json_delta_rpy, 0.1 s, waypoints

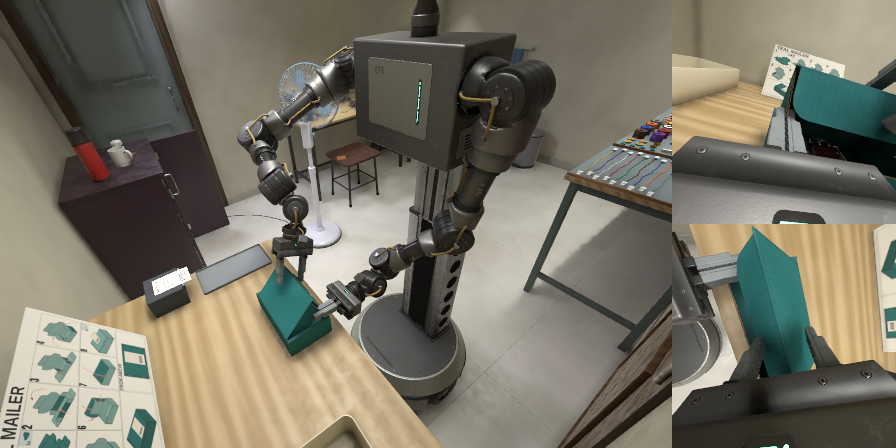R 502 -26 944, 40 29 -87, 91 -2 41, 58. L 492 92 891, 99 5 12, 5 -100 4, 2. Base. Camera 690 583 1584, -41 -69 -60, -83 56 -8

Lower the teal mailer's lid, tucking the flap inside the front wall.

{"right": {"position": {"x": 0.4, "y": -1.1, "z": -0.8}, "rotation": {"roll": 0.8, "pitch": -0.5, "yaw": -0.4}, "grip": 0.52}, "left": {"position": {"x": -1.4, "y": -0.8, "z": 0.2}, "rotation": {"roll": -0.5, "pitch": 0.3, "yaw": -0.6}, "grip": 0.00}}
